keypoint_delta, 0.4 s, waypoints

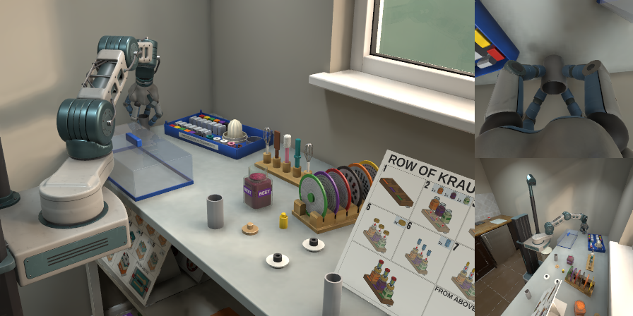R -351 635 1876, -16 93 32, -93 -25 26, 47, tips 0 -34 158, 34 0 157, 0 33 158, -32 0 157. Base. Camera 701, 0 39 92, 100 1 0

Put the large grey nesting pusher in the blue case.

R523449483494496502527504505t500504499i494500498m500491498r506500498 B500500500
